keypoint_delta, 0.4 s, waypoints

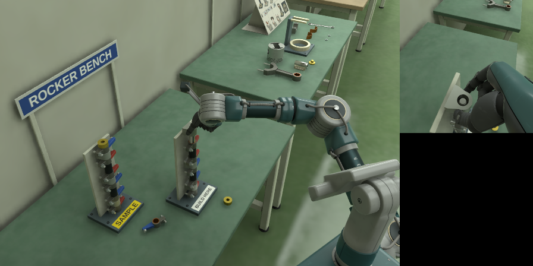R -25 762 967, -51 85 15, 48 13 87, 16, tips 16 26 124, 16 69 125, 6 45 62, -10 43 56, -22 42 50. Base. Camera 1825, 0 63 78, 100 0 0

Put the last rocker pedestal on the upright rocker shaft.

R500532500508502513493498487t502515496i502484496m500500500r500500500l501499501 B500500500
